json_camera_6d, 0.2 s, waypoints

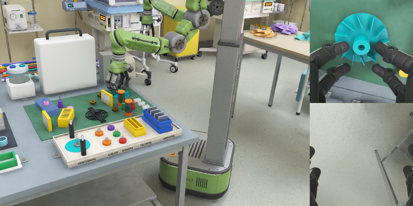R -51 -435 2160, -3 90 43, -32 40 -86, 126, tips 18 -74 147, 18 74 147, -18 74 147, -18 -74 147. L -180 -72 1586, -8 88 46, -65 31 -70, 34, tips 19 25 146, 18 -25 146, -18 -24 146, -18 25 147. Base. Camera 650, 3 -90 -43
{"right": {"position": [-0.051, -0.435, 2.160], "rotation": [0.946, 0.160, -0.280, -0.322, 0.396, -0.860], "gripper": 0.126, "thumb": [0.018, -0.074, 0.147], "index": [0.018, 0.074, 0.147], "middle": [-0.018, 0.074, 0.147], "ring": [-0.018, -0.074, 0.147]}, "left": {"position": [-0.180, -0.072, 1.586], "rotation": [0.757, 0.355, -0.549, -0.649, 0.309, -0.695], "gripper": 0.034, "thumb": [0.019, 0.025, 0.146], "index": [0.018, -0.025, 0.146], "middle": [-0.018, -0.024, 0.146], "ring": [-0.018, 0.025, 0.147]}, "base": [0.000, 0.000, 0.000]}

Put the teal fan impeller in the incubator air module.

{"right": {"position": [-0.051, -0.435, 2.160], "rotation": [0.946, 0.161, -0.280, -0.322, 0.396, -0.860], "gripper": 0.126, "thumb": [0.018, -0.074, 0.147], "index": [0.018, 0.074, 0.147], "middle": [-0.018, 0.074, 0.147], "ring": [-0.018, -0.074, 0.147]}, "left": {"position": [-0.180, -0.070, 1.588], "rotation": [0.757, 0.355, -0.549, -0.649, 0.309, -0.695], "gripper": 0.034, "thumb": [0.019, 0.025, 0.146], "index": [0.018, -0.025, 0.146], "middle": [-0.018, -0.024, 0.146], "ring": [-0.018, 0.025, 0.147]}, "base": [0.000, 0.000, 0.000]}
